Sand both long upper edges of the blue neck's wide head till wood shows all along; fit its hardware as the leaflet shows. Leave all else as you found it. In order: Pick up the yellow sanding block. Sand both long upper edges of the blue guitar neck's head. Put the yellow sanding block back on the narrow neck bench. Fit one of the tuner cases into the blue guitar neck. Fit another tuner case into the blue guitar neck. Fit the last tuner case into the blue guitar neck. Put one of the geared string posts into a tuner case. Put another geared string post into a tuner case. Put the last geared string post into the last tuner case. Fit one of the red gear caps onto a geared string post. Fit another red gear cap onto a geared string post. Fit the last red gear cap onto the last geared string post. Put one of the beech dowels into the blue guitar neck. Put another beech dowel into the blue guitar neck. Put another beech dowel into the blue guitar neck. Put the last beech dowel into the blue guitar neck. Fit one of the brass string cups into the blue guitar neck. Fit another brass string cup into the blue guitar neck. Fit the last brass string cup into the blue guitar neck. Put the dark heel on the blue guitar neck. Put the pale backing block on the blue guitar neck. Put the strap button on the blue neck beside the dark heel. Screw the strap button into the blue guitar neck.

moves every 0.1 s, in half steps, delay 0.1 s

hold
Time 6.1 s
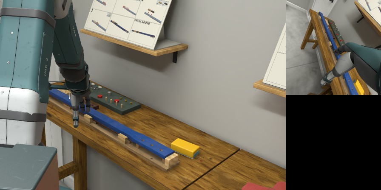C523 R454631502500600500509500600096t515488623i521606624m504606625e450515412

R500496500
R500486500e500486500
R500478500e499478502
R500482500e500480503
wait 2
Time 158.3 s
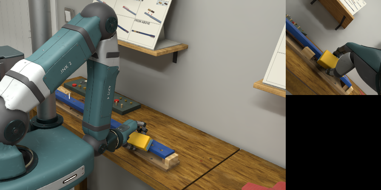C523 R504654504543577548546436562042t515518624i522575625m504576625e475544463

hold
R500504506500498500500
R482504522500494500500
R474504531499490501500
R482504522499494501500
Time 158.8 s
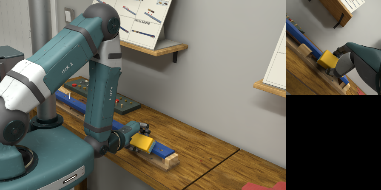C523 R504654504544576548546436561042t514518624i521575625m504576625e474544464

R504504501501502501500
R521504484501506501500
R529504478500508500500
hold
R500504506500498500500
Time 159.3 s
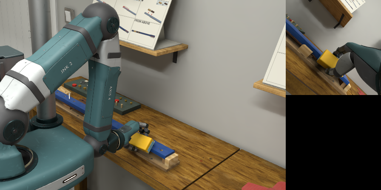C523 R506654502545576547547436560042t516518624i522575625m504576625e476544462

R482504522500494500500
R474504531500490500500
hold
R504504501499502501500
R521504484500506503500
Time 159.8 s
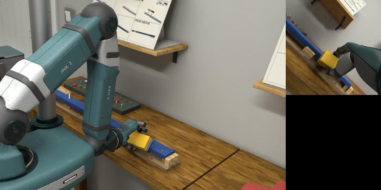C523 R503654505543576548545436562042t514518624i522575625m504576625e474544464

R529504475501510501500
R519504485500506500500
R499504507500498500500
R482504525500492500500
R474504531500490500500
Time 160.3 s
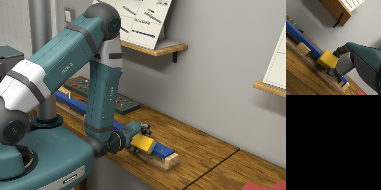C523 R505654502544577547547436561042t514518624i521575625m504576625e475544463

Rt506534490m501488497
R504504501500500500500
R521502484501506501500
R529504478500510503500
R519504485499506501500
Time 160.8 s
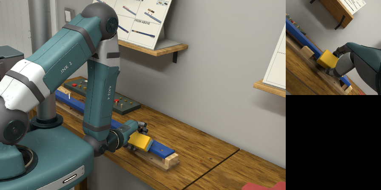C523 R506654502544577547547436560042t517518624i522575625m505575625e476544462

R499504507500498500500
R481504523500494500500
R474504531500490500500
R482504522500494500500
R504504501500500500500
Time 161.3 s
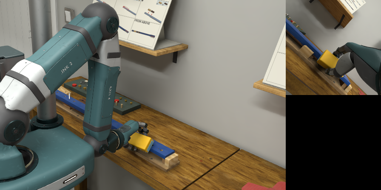C523 R503654505543577548545436562042t515518624i522575625m505576625e474544464

R521504484500506500500
R530504476500510500500
hold
R499504507499498501500
R481504523499494501500
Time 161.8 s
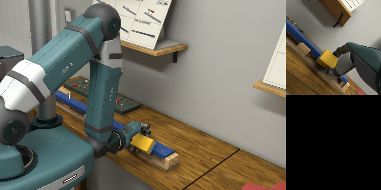C523 R506654502545576547547436560042t517518624i522575625m505575625e476544462

R474504531500490500500
R484504520500494500500
R504504501500502500500
R521504484501506501500
R530504476501510501500
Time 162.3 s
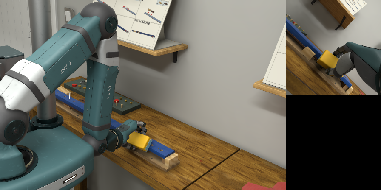C523 R504654504544576548546436561042t517518624i522575625m505575625e475544463

R521504487
R499504507500498500500
R481504523499492499500
R474504531499490501500
hold
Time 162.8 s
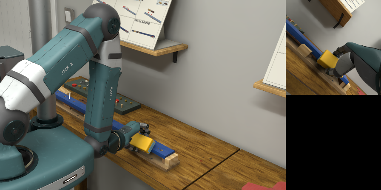C523 R504654504543576548546436561042t515518624i522575625m505575625e474544464

R504504501500500500500
R521504484500506500500
R530504476500510500500
hold
R499504507500498500500t501535489i498479495m499490497
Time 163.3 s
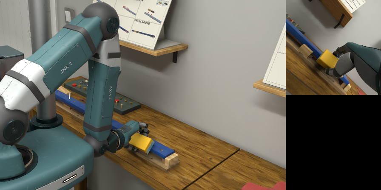C523 R506654502545577546548436560042t517518624i522575625m505575625e476544462

R481504523500494500500
R474504531500490500500
hold
R504502501500500500500
R521504484501506501500
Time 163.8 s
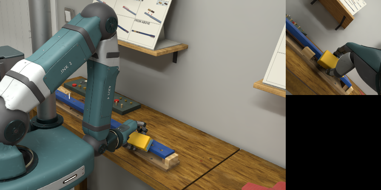C523 R503654505543576548545436562042t513518624i520575625m504576625e474544464

R530504476500510503500
R519504485499506501500
R499504507500498500500
R481504523500492500500
R474504531500490500500
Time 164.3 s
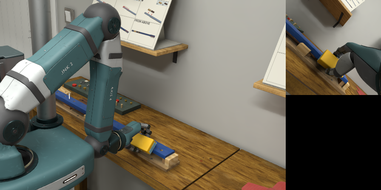C523 R505654503544576547547436560042t514518624i520575625m504576625e475544463

R484504520500494500500
R504504501500502500500
R522504485500506500500
R530504476500508500500
R519504485
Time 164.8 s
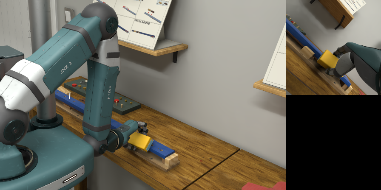C523 R506655502544576547547436560042t515518624i520575625m504576625e476544463

R497504506499498501500
R481504523499494501500
R474504531500490500500
R484504523500494500500
R504504501500502500500
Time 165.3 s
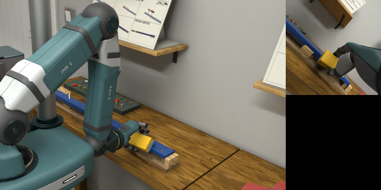C523 R503655505543576548545436562042t513518624i520575625m504576625e474544464

R521504484501506501500
R530504476500510500500
R528504479
hold
hold
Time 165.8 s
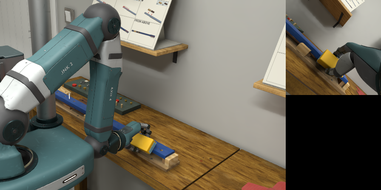C523 R507654501545576546548436560042t516518624i521575625m504576625e477544462

hold
R506486500499500501500
R506468503497500503500
R507464510490500510500
R508472515482500519500
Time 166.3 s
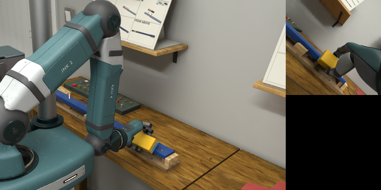C523 R508651501544578545549437561042t515518624i520575625m504576625e474537458

R509480520475500526500
R511484521474500528500
R511484521473500526500
R511484521473500526500
R511484521473500526500
